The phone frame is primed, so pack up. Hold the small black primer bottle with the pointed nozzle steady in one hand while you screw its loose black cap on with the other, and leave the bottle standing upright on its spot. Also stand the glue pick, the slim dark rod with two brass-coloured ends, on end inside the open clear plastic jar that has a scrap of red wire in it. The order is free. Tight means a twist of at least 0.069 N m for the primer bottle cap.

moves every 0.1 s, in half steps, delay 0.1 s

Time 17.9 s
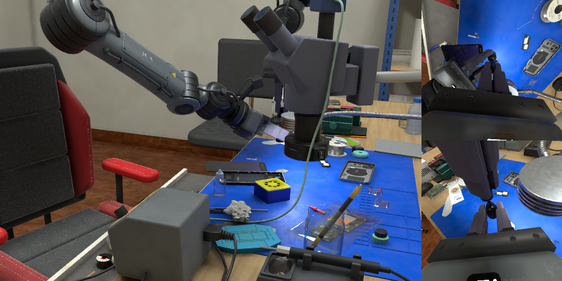C517 R545583538581545537541500409022e440512469 L544568537500600500598500479008e573467596

L501514502
L500518500
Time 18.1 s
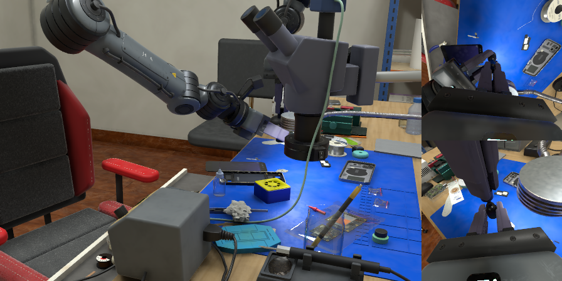C517 R545583538581545537541500409022e440512469 L544569537500600500598500479008e573467596

L500518500
L500518500
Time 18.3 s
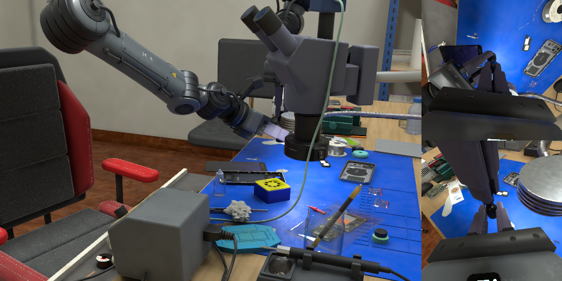C517 R545583538581545537541500409022e440512469 L544572537500600500598500479008e573469596

L500516500500496500500
L500512500500478500500
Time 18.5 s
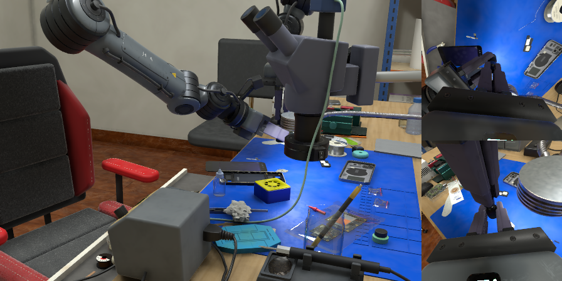C517 R545583538581545537541500409022e440512469 L544573537500600500598500483008e572470596

L500506500499456498500
L500504500500436500500e498512507
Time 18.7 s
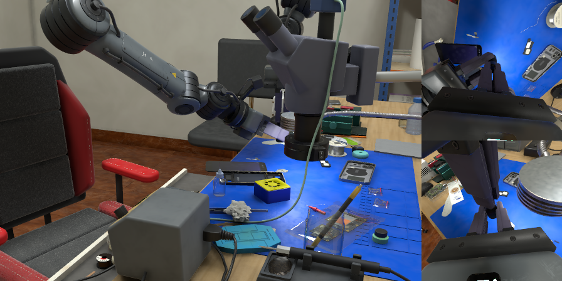C517 R545583538581545537541500409022e440512469 L544574537500600500600500497008e572471597

L500504500498422501500
L500506500500418500500
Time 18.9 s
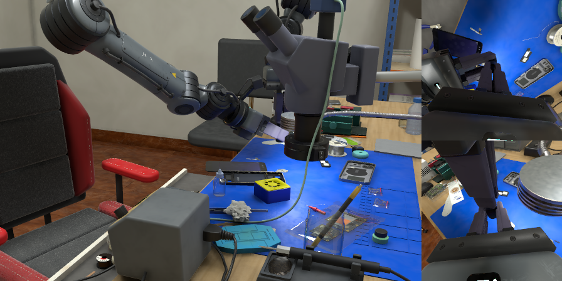C517 R545583538581545537541500409022e440512469 L544574537500600500596500526008e571473598

L500506500500418500500
L500506500500430500500e495514506
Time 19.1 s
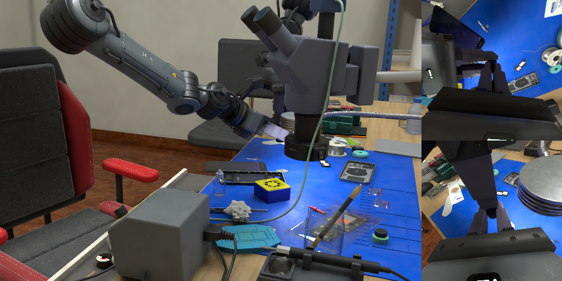C517 R545583538581545537541500409022e440512469 L544575537500600500583500555008e570476599

L500504500500448500500
L500502500500470500500
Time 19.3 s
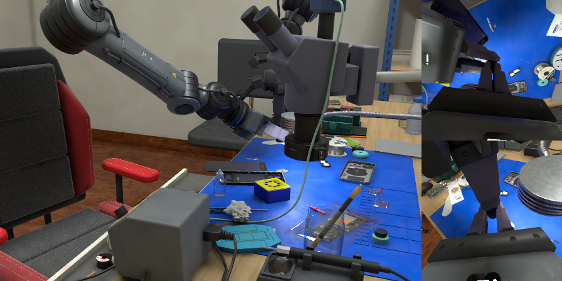C517 R545583538581546537541500409022e440512469 L544575537500600500568500573008e570477599

hold
hold
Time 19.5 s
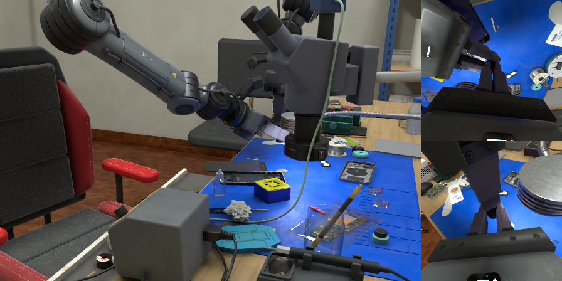C517 R545583538581546537541500409022e440512469 L544575537500600500567500575008e570477599

L500500500500526500500
L500500500500556500500
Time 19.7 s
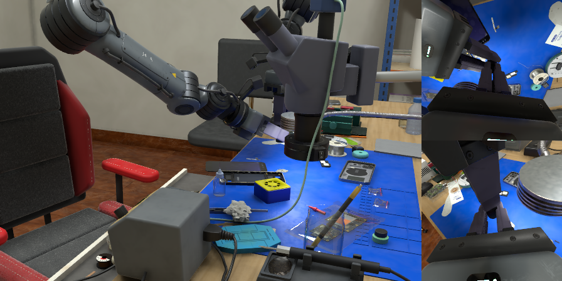C517 R545583538581545537541500409022e440512469 L544575537500600500577500564008e570477599

L500502500500578500500e506482491
L500502500500592500500
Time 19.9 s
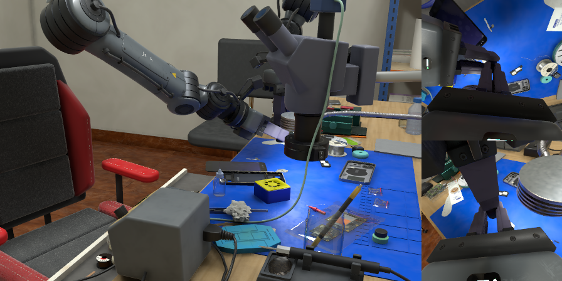C517 R545583538581545537541500409022e440512469 L544575537500600500593500537008e571475598

L500500500500598500500
L500500500500600500500e506476485
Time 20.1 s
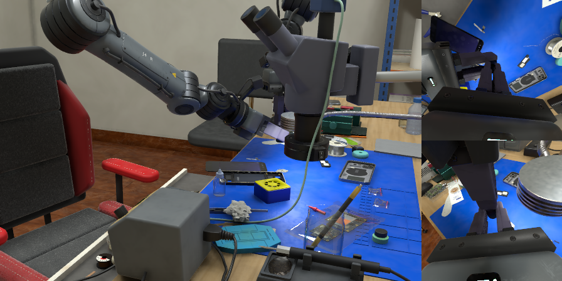C517 R545583538581545537541500409022e440512469 L544575537500600500600500499008e571473597

L500500500500600500500
L500500500500600500500
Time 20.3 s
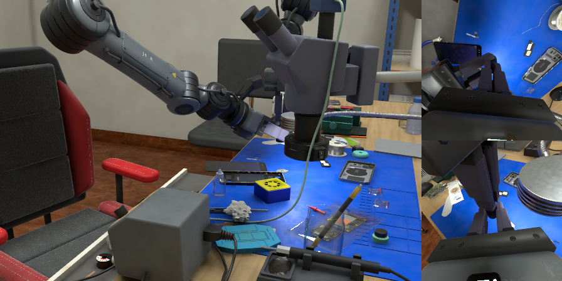C517 R545583538581545537541500409022e440512469 L544575537500600500592500461008e572470595

L500500500500598500500e505476484
L500500500499598498500
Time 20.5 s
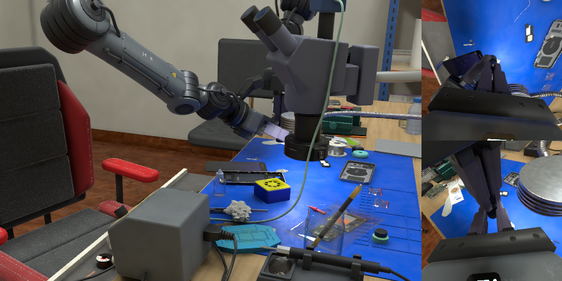C517 R545583538581545537541500409022e440512469 L544575537500600500578500437008e572467593

L500500500499600498500e503474480
L500500500500600500500
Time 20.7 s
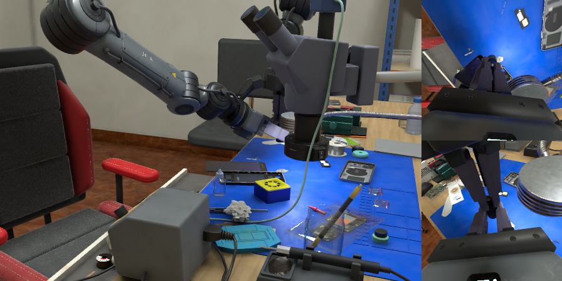C517 R545583538581545537541500409022e440512469 L544575537500600500540500408008e573464592

L500500500500600500500
L500500500500600500500e500472477
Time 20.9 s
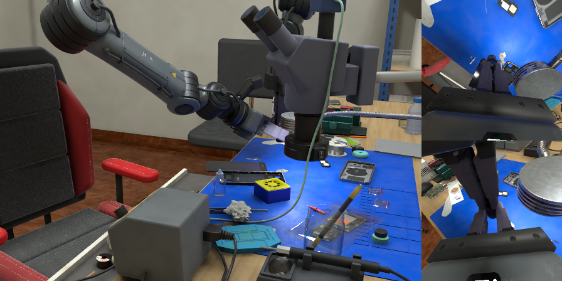C517 R545583538581545537541500409022e440512469 L544575537500600500502500400008e573462590

L500500500500600500500
L502500499500598500500e500484487
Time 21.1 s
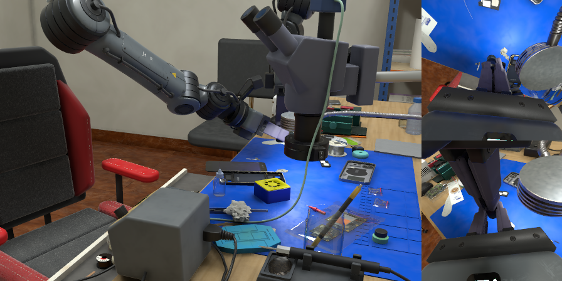C517 R545583538581545537541500409022e440512469 L544575537500600500464500407008e573458587

L500500500499600498500e500492493
L500500500499600498500e501502504
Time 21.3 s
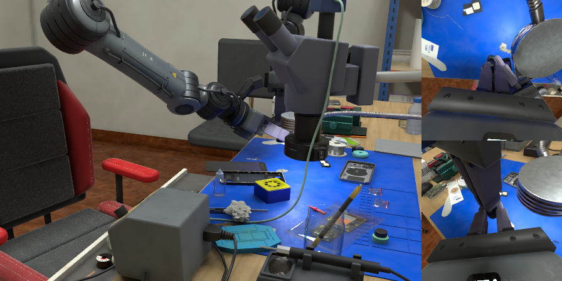C517 R545583538581545537541500409022e440512469 L544575537500600500439500421008e573458586

L500500500500600500500
L500500500500600500500e500500500
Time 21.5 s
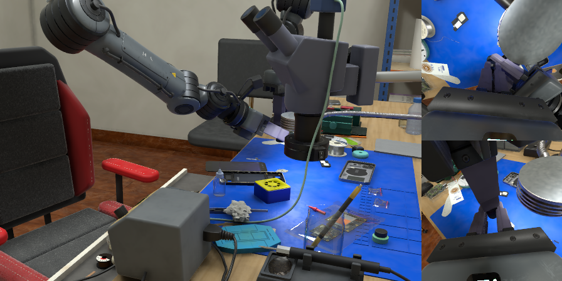C517 R545583538581545537541500409022e440512469 L544575537500600500409500458008e573457586

L502500499500600500500e501504504
L500500500500596500500e500506503
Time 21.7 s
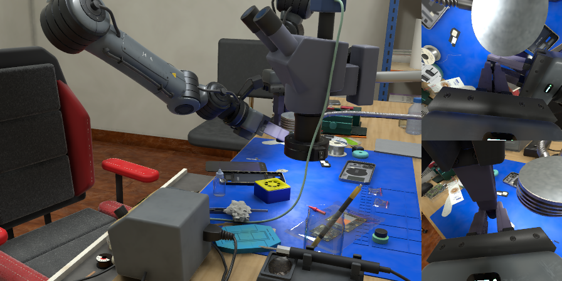C517 R545583538581545537541500409022e440512469 L544576537500600500401500486008e573458586

L500500500500582500500
R500500500500500500510 L500498500500564500500e500498500
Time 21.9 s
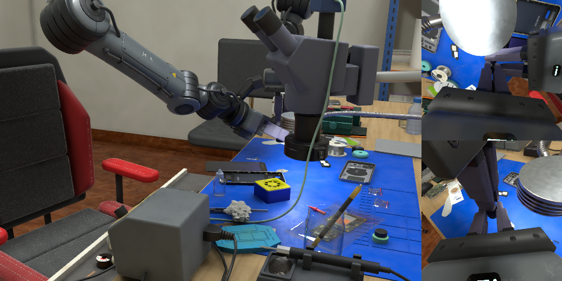C517 R545583538581545537541500409022e440512469 L544576537500600500402500518008e573458586

R500500500500500500507 L500498500500536500500
L500500500
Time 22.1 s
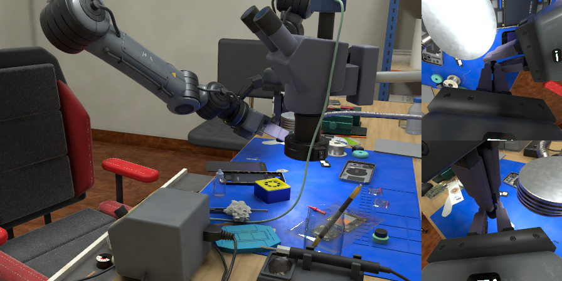C517 R545582538581545537541500409022e440512469 L544575537500600500406500533008e573458586

hold
hold
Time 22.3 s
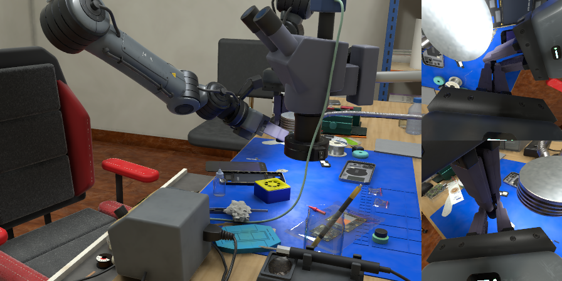C517 R545583538581545537541500409029e440512469 L544576537500600500406500533008e573458586

hold
hold
R500508500
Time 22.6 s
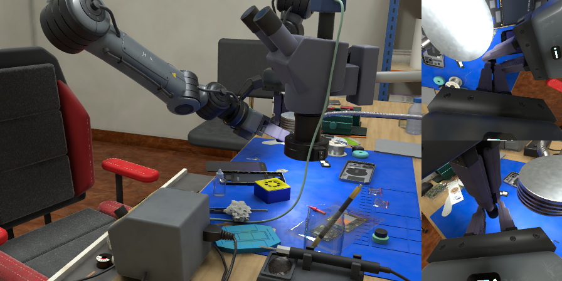C517 R545583538581545537541500409029e440512469 L544575537500600500406500533008e573458586

R500518500
R500516500
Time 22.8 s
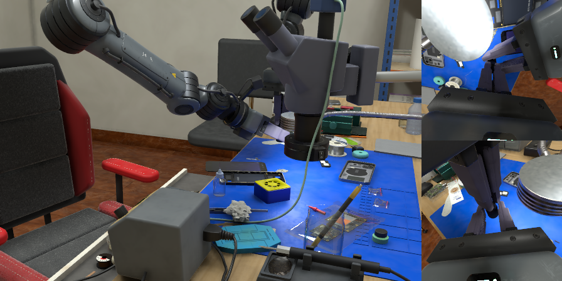C517 R545585538581545537541500409029e440512470 L544575537500600500406500533008e573458586

R500512500
hold
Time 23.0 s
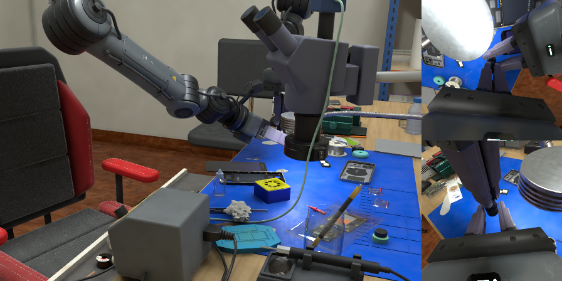C517 R545586538581545537541500409029e441513471 L544575537500600500406500533008e573458586

R500502500500500500471
hold
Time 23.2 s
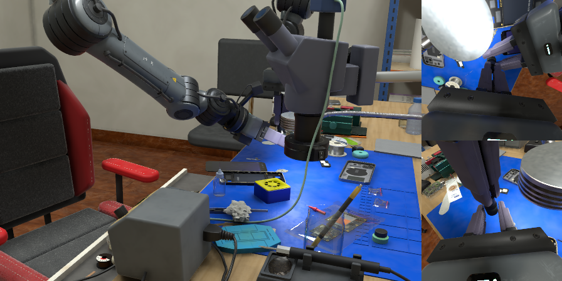C517 R545586538581545537541500409029e441513471 L544575537500600500406500533008e573458586

hold
hold
hold
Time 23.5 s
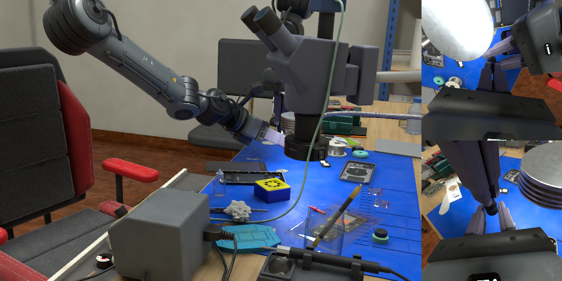C517 R545586538581545537541500409024e441513471 L544575537500600500406500533008e573458586

hold
L500500500500500500520
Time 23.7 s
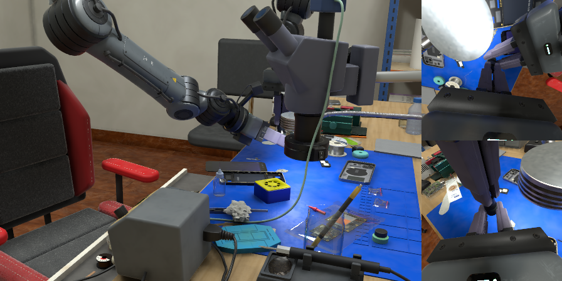C517 R545586538581545537541500409022e441513471 L544575537500600500406500533008e573458586

hold
hold
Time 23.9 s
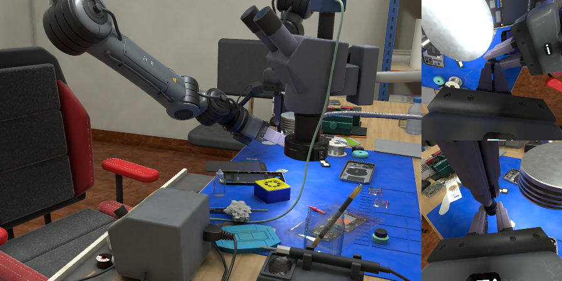C517 R545586538581545537541500409022e441513471 L544575537500600500406500533015e573458586

hold
hold
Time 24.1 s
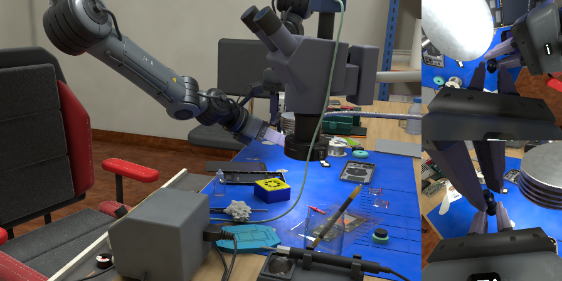C517 R545586538581545537541500409022e441513471 L544575537500600500406500533028e573458586

hold
L500500500500496500500
L500500500500474500500
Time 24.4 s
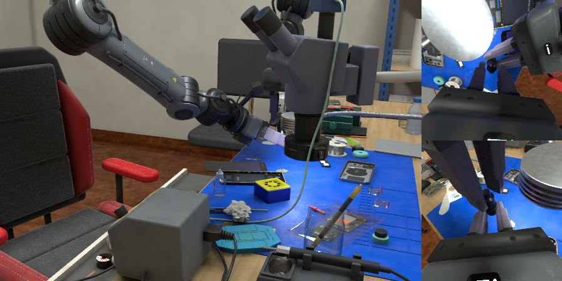C517 R545586538581545537541500409022e441513471 L544575537500600500406500533028e573458586

L500500500500446500500
L500500500500422500500
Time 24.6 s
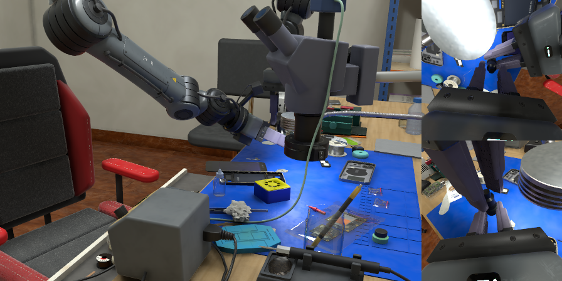C517 R545586538581545537541500409022e441513471 L544575537500600500401500512028e573460588

L500500500500404500500
L500500500500396500500
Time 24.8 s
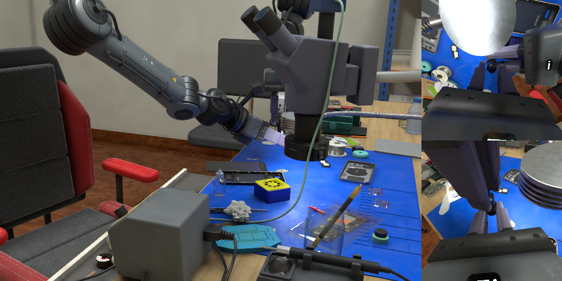C517 R545586538581545537541500409022e441513471 L544575537500600500401500486028e573463590

L500500500500394500500
L500500500500396500500e498522517
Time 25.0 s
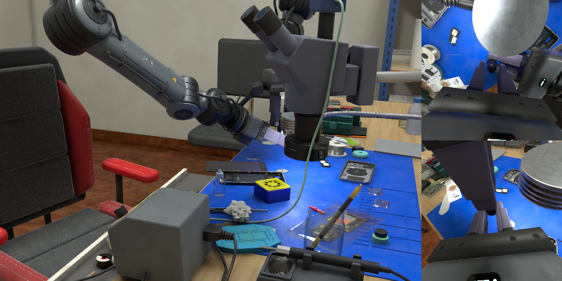C517 R545586538581545537541500409022e441513471 L544575537500600500415500448028e573466593

L500502500500396500500
L499500498500396500500
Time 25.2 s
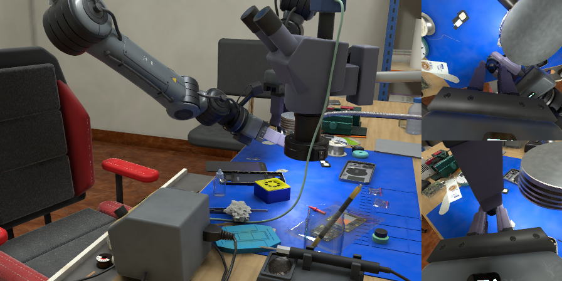C517 R545586538581545537541500409022e441513471 L544575537500600500450500413028e572468594

L500500500500396500500
L500506500500394500500
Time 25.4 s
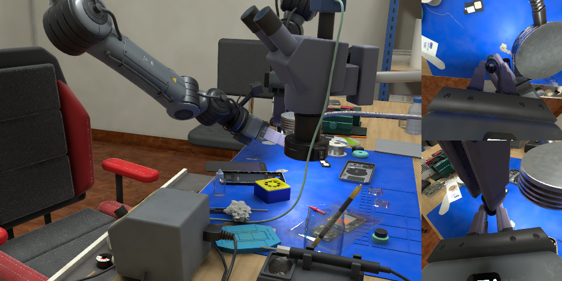C517 R545586538581545537541500409022e441513471 L544575537500600500479500402028e572471597

L500512500500394500500e492526509
L500512500502396499500e492524506
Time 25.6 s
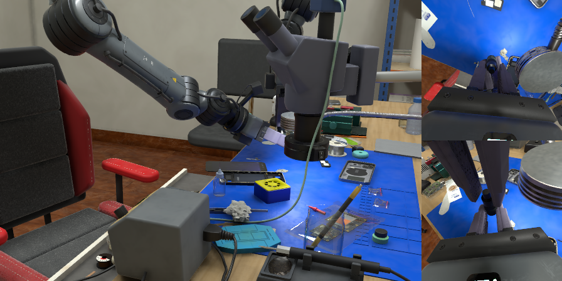C517 R545586538581545537541500409022e441513471 L544577537500600500529500404028e571475598

L500510500500398500500e490524510
L500506500500414500500
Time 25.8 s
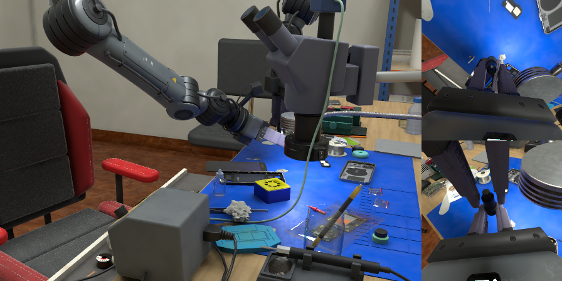C517 R545586538581545537541500409022e441513471 L544577537500600500556500417028e570477599

L500502500500434500472
L500500500500464500500
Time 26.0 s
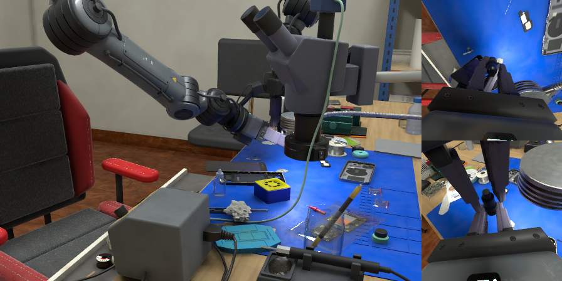C517 R545586538581545537541500409022e441513471 L544578537500600500578500438028e569479600

L500500500500488500500
hold
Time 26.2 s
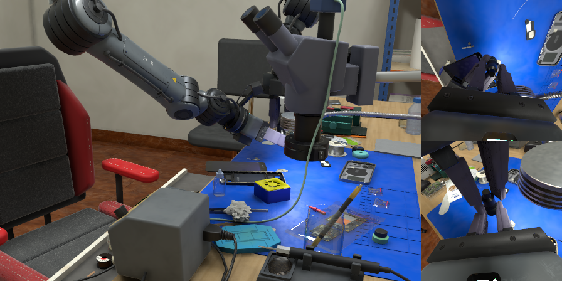C517 R545586538581545537541500409022e441513471 L544578537500600500585500447028e569479600

hold
hold
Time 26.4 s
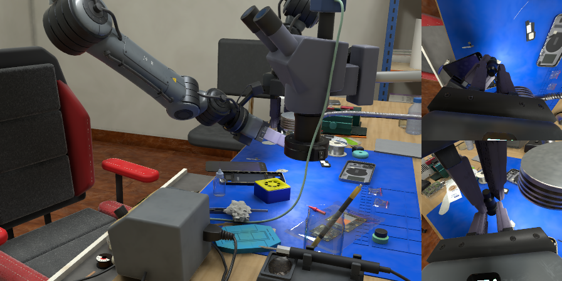C517 R545586538581545537541500409022e441513471 L544578537500600500585500447020e569480600

L500500500500506500500
L500500500500528500500
